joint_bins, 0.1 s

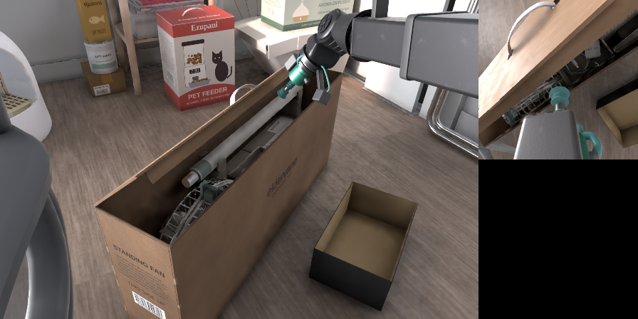R joints -32 77 132 132 30 -55 -28, 692 487 461, 13 56 -82, 76 -59 -28, 40. Torso joints 285. Camera -74 332 839, 77 26 -59, 32 -95 0

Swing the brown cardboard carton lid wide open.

129 125 128 128 146 136 119 255 128
